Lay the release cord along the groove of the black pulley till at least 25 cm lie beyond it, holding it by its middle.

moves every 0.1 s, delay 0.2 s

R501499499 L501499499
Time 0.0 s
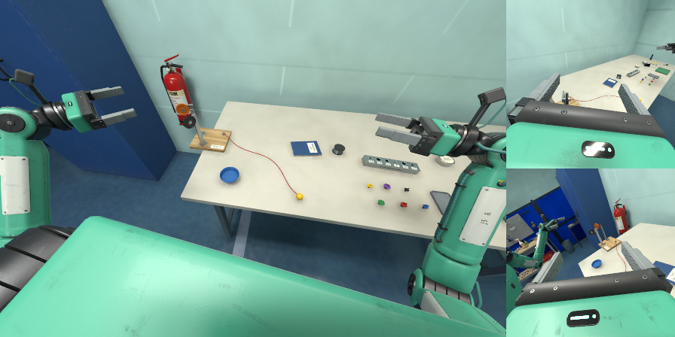C551 R574562337414507551551525582110e613631252 L408563364579508561560511421110e362619260

hold
L500500500501499501500
R500500498 L500500503501498501500
L501501506502497502500
L500502509503496503500
L500503511504495504500e503502505
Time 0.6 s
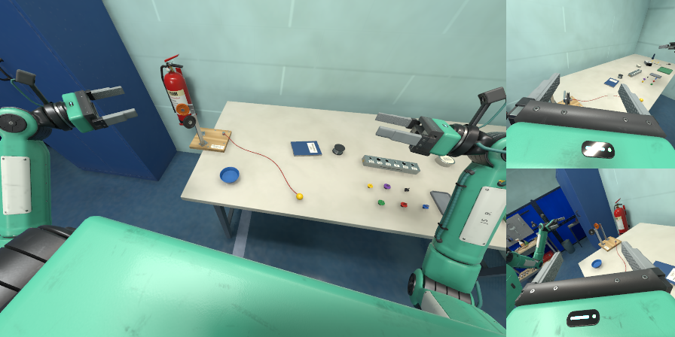C551 R574562337414507551551525582110e613631252 L408563365578508562561512422110e362619260

L500504514505494505500e504503507
L500505516506493507500e503503507
L500504518507491508500e502502507
L500503519508491508500e503502507
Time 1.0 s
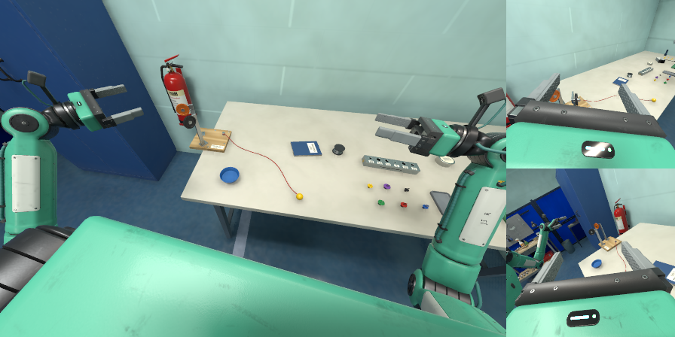C551 R574562337414507551551525582110e613631252 L408565370573509568565521427110e363620262

L500502521509491509500e504502509
L500502522510490511500e504502509
L501500522512489512500e504502510
L502497521514489513500e504503510
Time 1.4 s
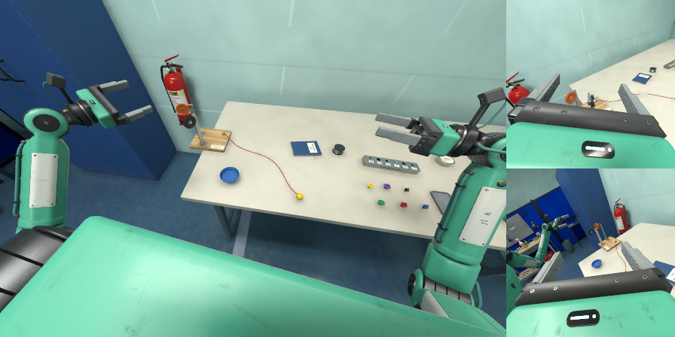C551 R574562337414507551551525582110e613631252 L408567379563509577570537439110e364621265

L503494520515489515500
L505492519517489516500
L508489517518490517500e507503513
L511486514519490518500e506502513
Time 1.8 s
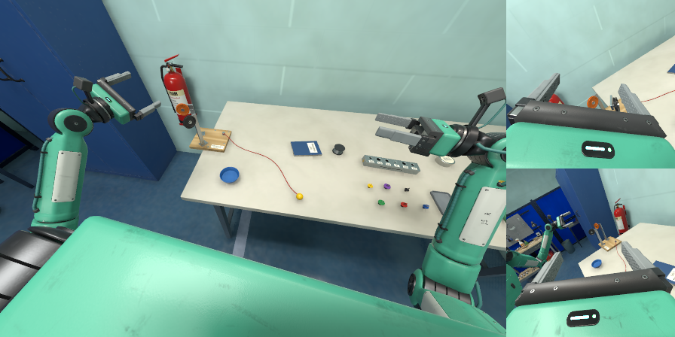C551 R574562337414507551551525582110e613631252 L408567389548503588568562460110e366622270

L514481511521490519500e506502514
L518479508523491520500e508503515
L522477506524492521500e509503517
L524476505524492520500e510503519
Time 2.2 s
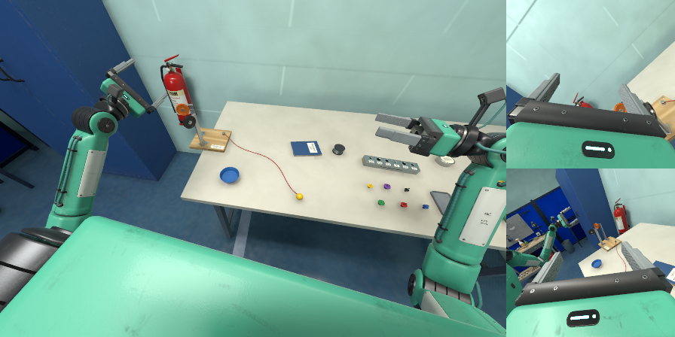C551 R574562337414507551551525582110e613631252 L413561397535488593551585491110e369623275

L527474504526493520500e512502521
L532474501527494521500e513501522
L537475497527494522500e512500523
L545477493527495523500e513499524
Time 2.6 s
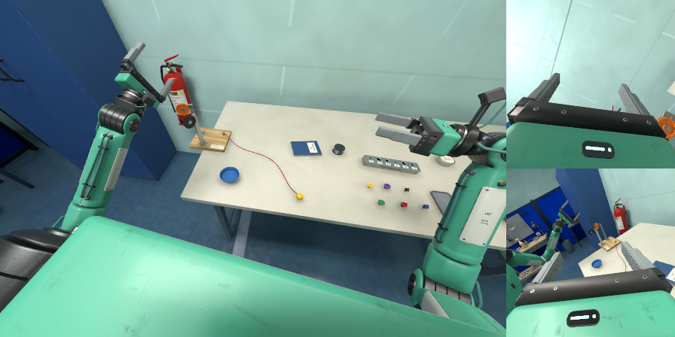C551 R574562337414507551551525582110e613631252 L423551400532464588521593530110e373624283

L552481489528497525500
L557486485528499525500
L561492482528500526500e514496523
L565499479528501527500e515496524
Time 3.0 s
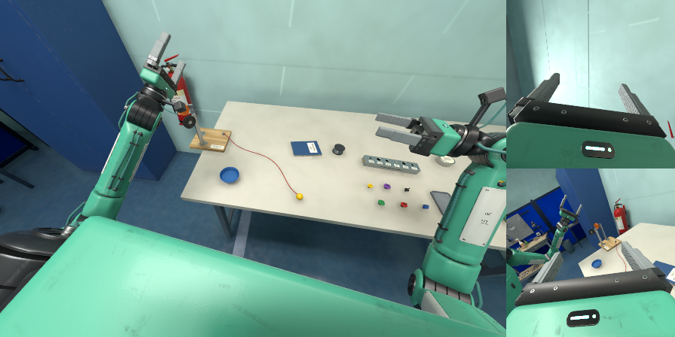C551 R574562337414507551551525582110e613631252 L443541398543444571488574566110e379624293

L568508478528502528500e514494524
L568516478527503529500e513493524
L566523477526504530500e514491523
L563531478526505531500e513490523
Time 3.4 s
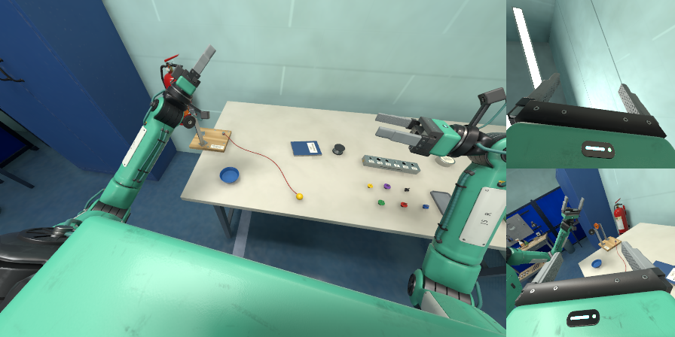C551 R574562337414507551551525582110e613631252 L471541390567441545467531589110e385622303

L559538480525505532500e513489523
L554545484524504533500e513489522
L547548488524504533500e514488521
L539551492522504532500e513487520
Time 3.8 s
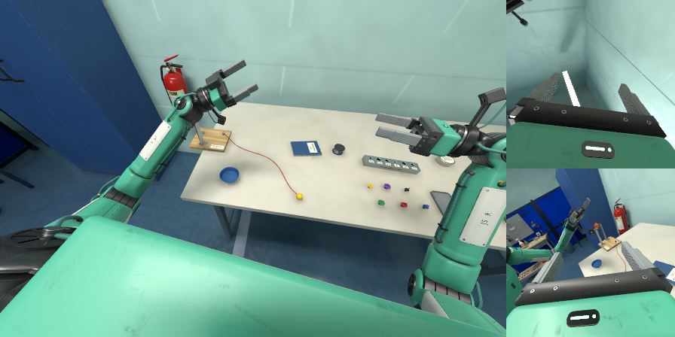C551 R574562337414507551551525582110e613631252 L498554381591465521471479593110e391619312

L530551496520504531500e512487519
L523551501520503531500e512487519
L516548505520502531500e512486518
L509544509518501529500e512487516
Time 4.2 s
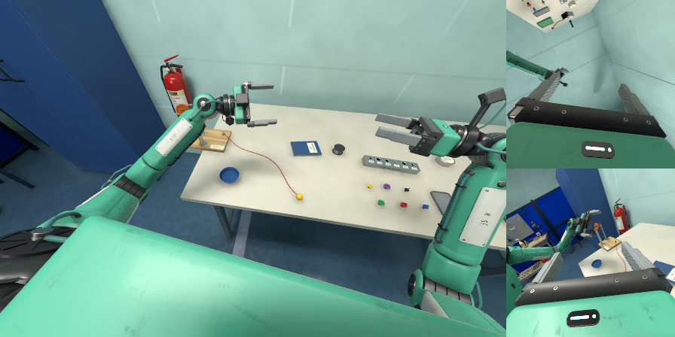C551 R574562337414507551551525582110e613631252 L516576377599506510496441581110e397614320

L504540512517500528500e511487515
L499536514515499526500e511488514
L495531515514499525500e510488513
L492525516514499523500e510488512
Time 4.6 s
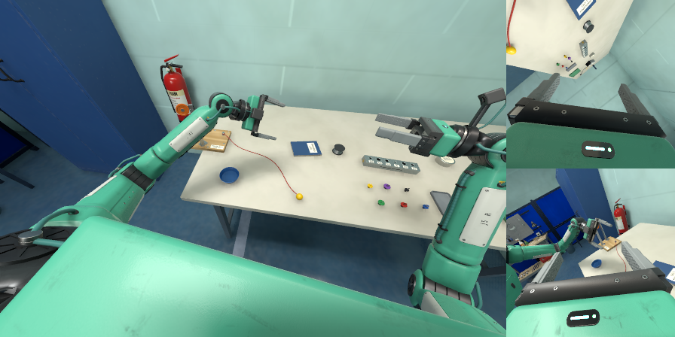C551 R574562337414507551551525582110e613631252 L521596381588545515528426561110e402609327

L489520517513498521500e509489511
L488516517511498519500e508490510
L488512515510498517500e508491509
L489508514509497515500e508492507
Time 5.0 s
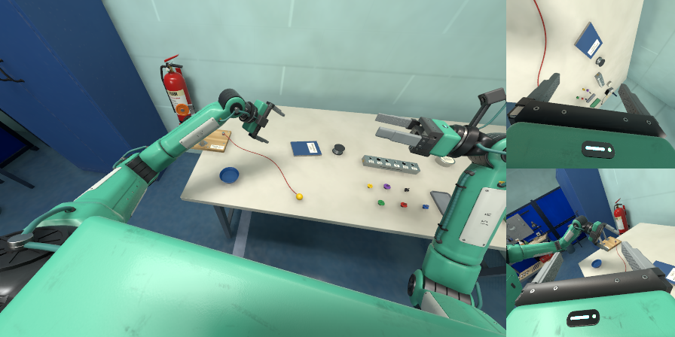C551 R574562337414507551551525582110e613631252 L518608389568568528553429546110e405604332

L489505512508497513500e507493506
L490503510507498511500e506494505
L492502508505499509500
L494501506504499507500
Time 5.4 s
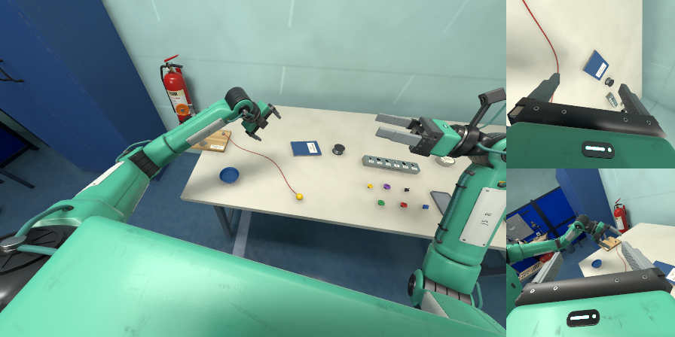C551 R574562337414507551551525582110e613631251 L513613395549577540567437539110e407601334

L495500504503499504500
L497499502502499502500
hold
hold
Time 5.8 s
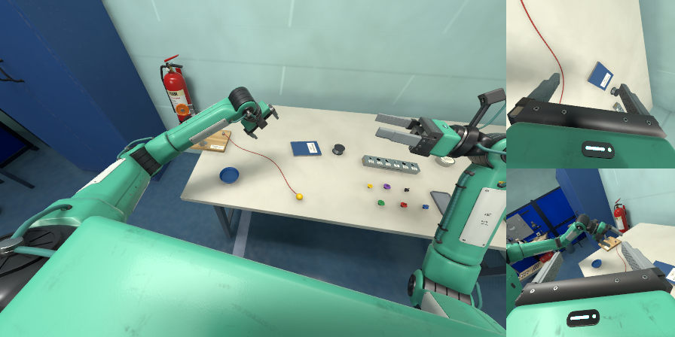C551 R574562337414507551551525582110e613631251 L511614398541579546573442536110e408599336

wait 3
L499498498
hold
hold
L500501499500500501484
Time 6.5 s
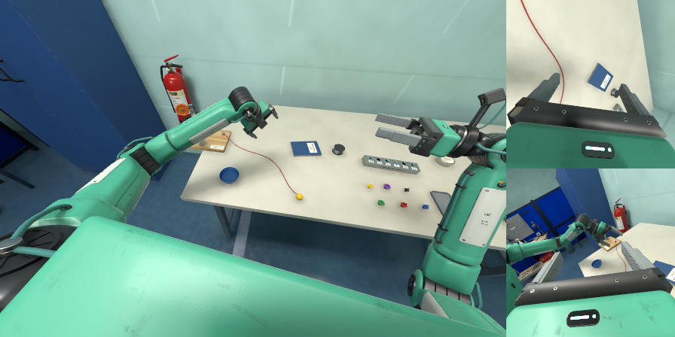C551 R574562337414507551551525582110e613631251 L511613399540579547573442536110e408598336

L502511498500501505500
L506524497500502510460
R500499499 L511535495499503514470
L515540493498504517460
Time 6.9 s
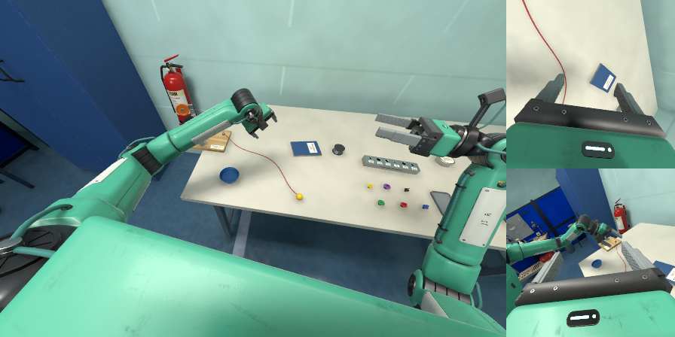C551 R574562337414507551551525582110e613631251 L511617398536581546576446536083e410599336

L516541492497505518500
L515542492496506518487
L510544494496506517500
L506545496496506516500
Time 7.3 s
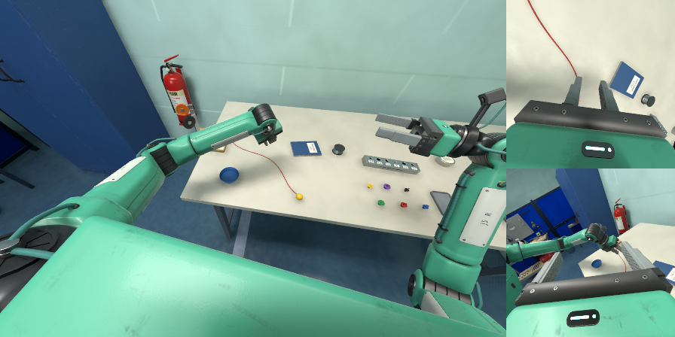C551 R574562337414507551551525582110e613631251 L518635396517590541589468531030e421600339

L502539498496505513500
L499527500497504509500
L498514500499502505500
hold
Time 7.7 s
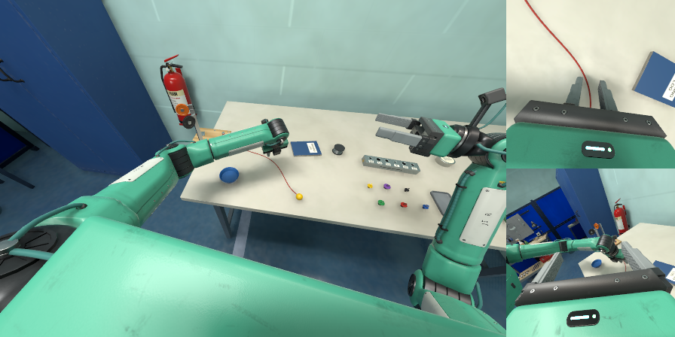C551 R574562337414507551551525582110e613631251 L520653395500594534596491525030e433601339

hold
hold
L500499499
L500501498
L500504498500500500497
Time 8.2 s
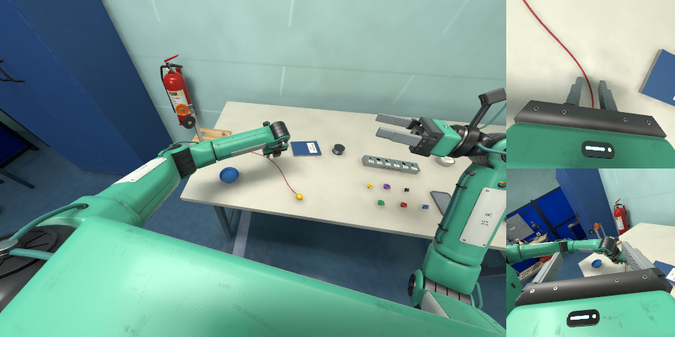C551 R574562337414507551551525582110e613631251 L520655395498594534597494524030e436602339

L500504497
L500504497
L500504497
L500504497
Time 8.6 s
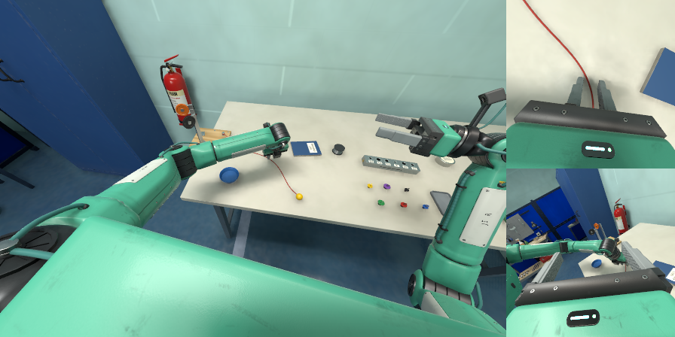C551 R574562337414507551551525582110e613631251 L520657394498594534597494524027e436603338

L500504498
L499505498
L499505498500500499497
L499505499
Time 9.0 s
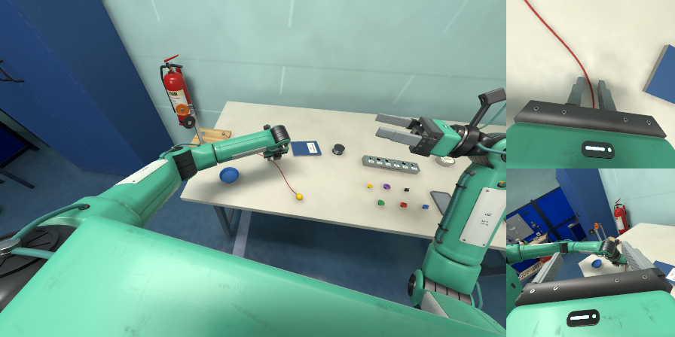C551 R574562337414507551551525582110e613631251 L521659394498594534597494524027e436604338

L499504499500500500500
L499505499
L499505499
L499499499
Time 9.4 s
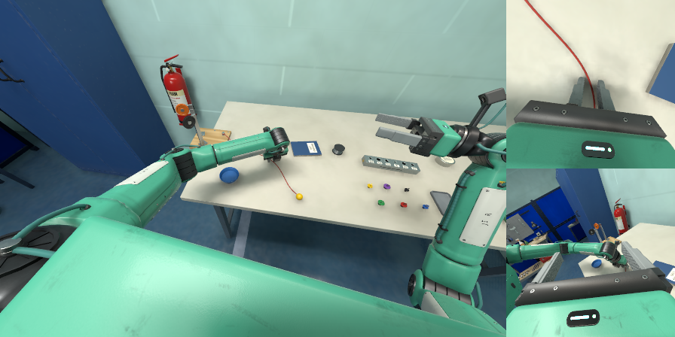C551 R574562337414507551551525582110e613631251 L521662393498594534597493524024e436605337

hold
hold
hold
hold
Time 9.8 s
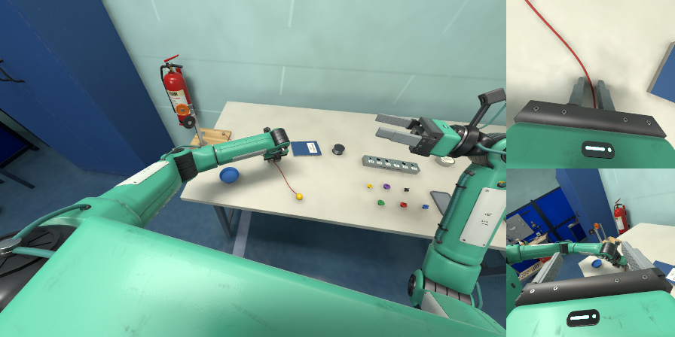C551 R574562337414507551551525582110e613631251 L521662393498594534597494524024e437605337

hold
L499500500500500500490
L499500500500500500476
hold
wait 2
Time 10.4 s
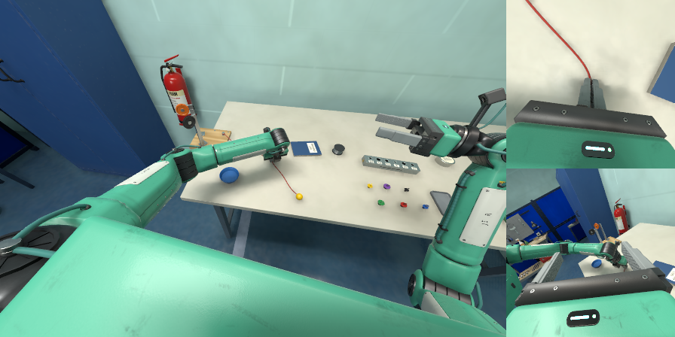C551 R574562337414507551551525582110e613631252 L521662393498594534597493524001e437605337

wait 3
L498495500
L496489501
L491477504
L486465507500501500500
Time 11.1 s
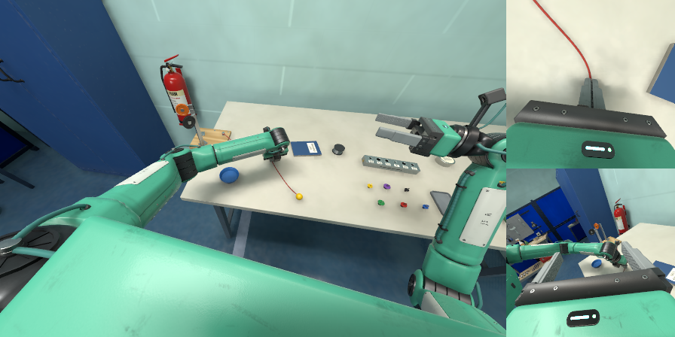C551 R574562337414507551551525582110e613631251 L520661393498594534597494524001e436604337

L479458508500502500500
L474455508500503500500
L471456506500504501500
L469455505500505501500
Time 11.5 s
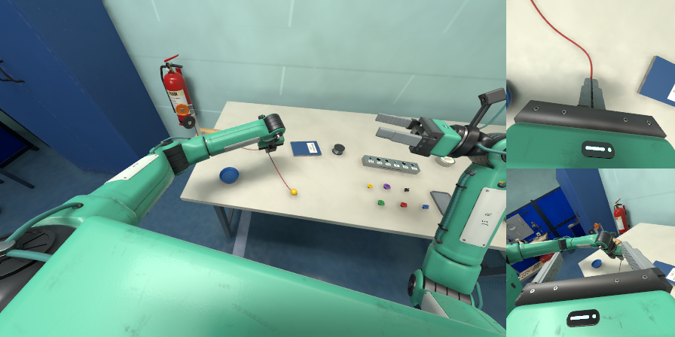C551 R574562337414507551551525582110e613631251 L513646396499594534597493522001e430599340

L468456503499506501500
L467455502499508501500
L467456501499509502500
L467456501500509502500
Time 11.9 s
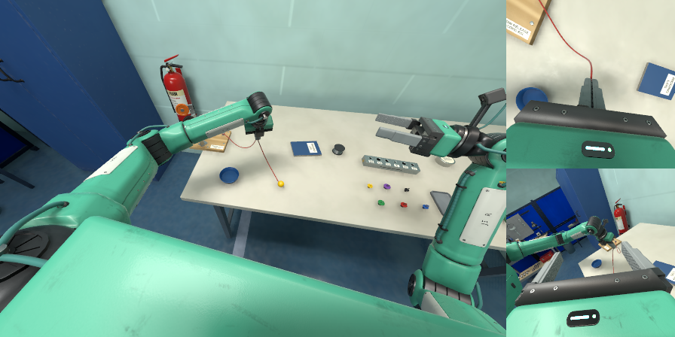C551 R574562337414507551551525582110e613631251 L500627399500594534599495514001e418590342

L469461499500508501500
L470466498499508501500
L472475497499509502500
L473482495500509502500
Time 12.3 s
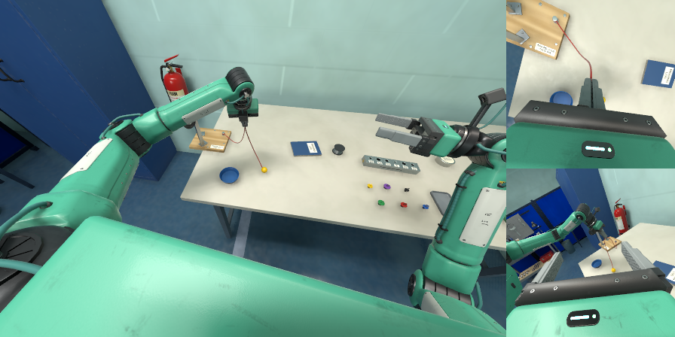C551 R574562337414507551551525582110e613631251 L487609399503594534600497501001e405581342

L473490493500508502500
L474494493500508501500
L474496492500509501500
L474497492500509501500
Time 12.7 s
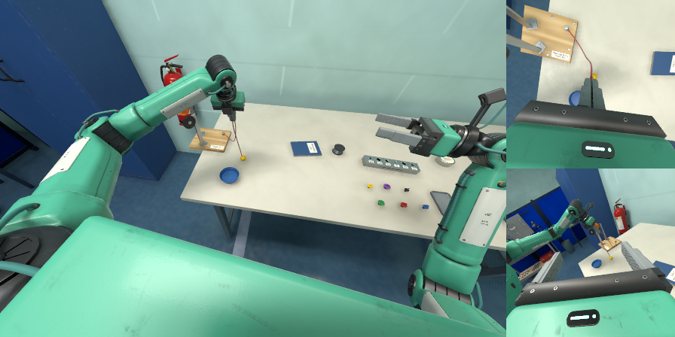C551 R574562337414507551551525582110e613631251 L475603397505594533599500488001e395577339

L474497492500508501500
L473496493500508502500
L473495495500509502500
L472495497500509501500
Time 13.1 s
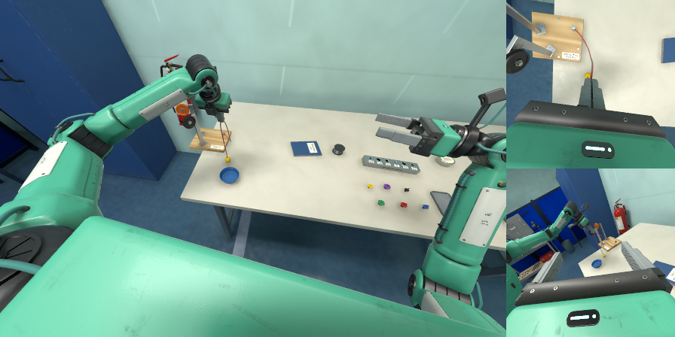C551 R574562337414507551551525582110e613631251 L464602394507594532597501475001e384575333

L473495499500508501500
L472495501501508501500
L473495503501509501500
L474494504501509501500
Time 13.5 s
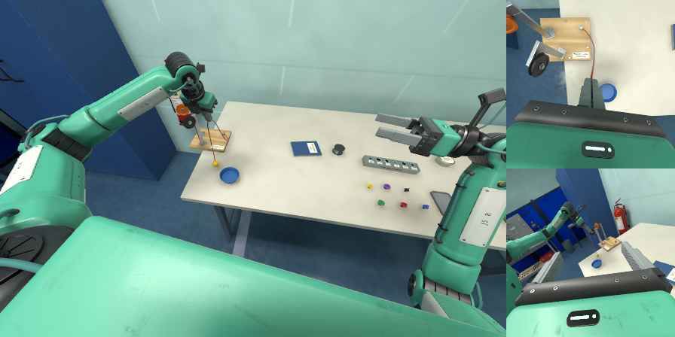C551 R574562337414507551551525582110e613631252 L452600394509594532593503462001e374573326

L476494506501508501500
L477494507500508502500
L478494508500508502500
L480493508501508501500
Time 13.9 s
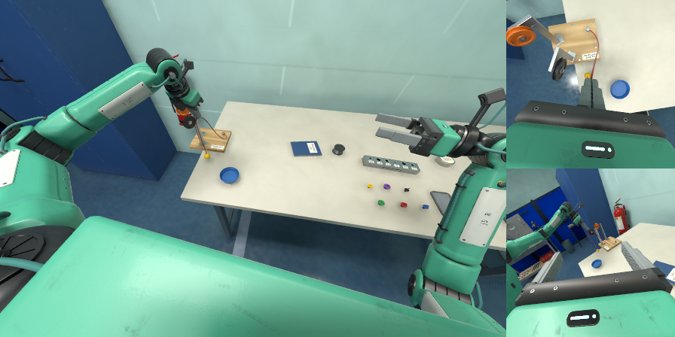C551 R574562337414507551551525582110e613631252 L441598396512594531587505451001e367571320

L482494508501507500500
L483494509501506501500
L485494509501505501500
L487494509501504501500
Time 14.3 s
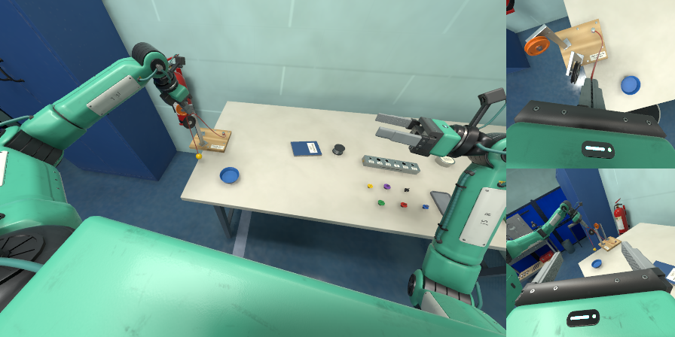C551 R574562337414507551551525582110e613631252 L432596401514594531581507441001e364569318

L489495508501503501500
L490495507501503500500
L493496506500502500500
L494496504500501500500
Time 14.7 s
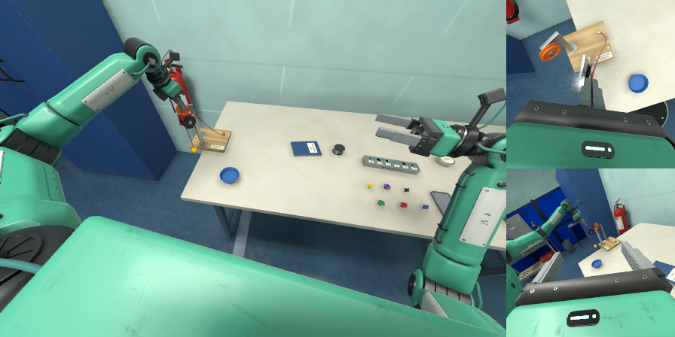C551 R574562337414507551551525582110e613631251 L427594405515594531577509436001e364568317

L497497503
L498498501
hold
L500498499
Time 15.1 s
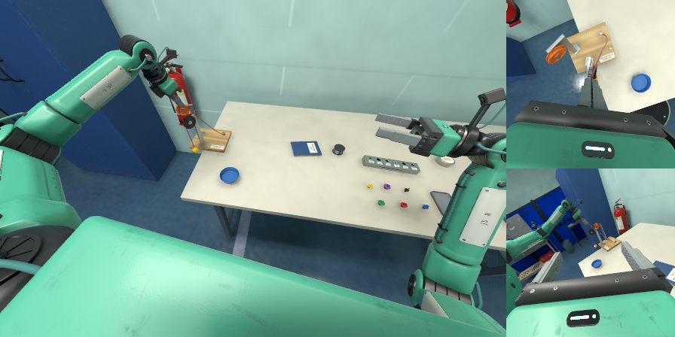C551 R574562337414507551551525582110e613631251 L424593407516594530576508435001e364568317

hold
hold
hold
hold
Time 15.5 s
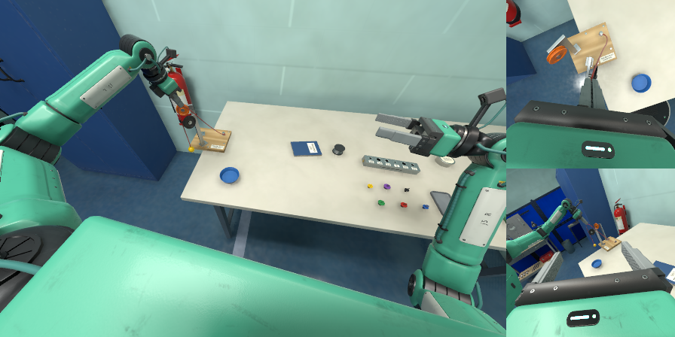C551 R574562337414507551551525582110e613631251 L424593407516594530576508435001e364567318

L501499498
hold
hold
hold
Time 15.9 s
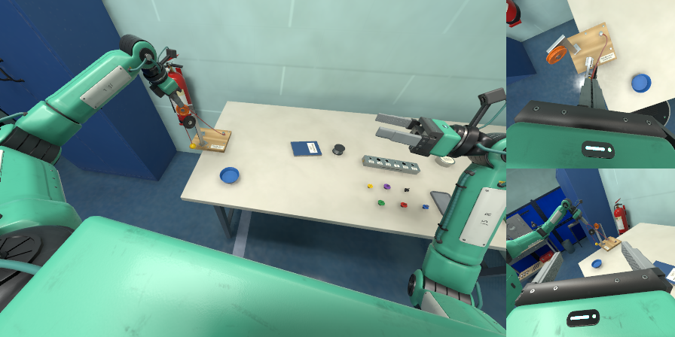C551 R574562337414507551551525582110e613631251 L424593407516594531576509435001e364567318

hold
hold
hold
hold
